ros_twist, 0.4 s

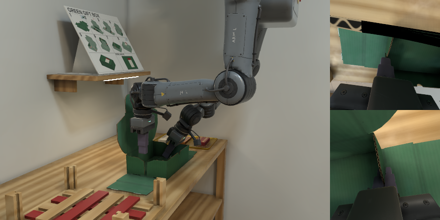R 399 -119 820, 50 1 -86, 1 -100 -1, 6. L 383 133 906, 2 -4 -100, -1 -100 4, 0. Base. Camera -161 1187 1241, 40 -90 -16, -92 -40 1

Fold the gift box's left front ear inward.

right_twist: {linear: {x: 0.000, y: 0.000, z: 0.000}, angular: {x: 0.00, y: 0.00, z: 0.00}}
right_gripper: {position: 0.000}
left_twist: {linear: {x: 0.012, y: 0.204, z: -0.024}, angular: {x: -0.34, y: -0.09, z: -0.02}}
left_gripper: {position: 0.000}
cmd_vel: {linear: {x: 0.000, y: 0.000}, angular: {z: 0.000}}
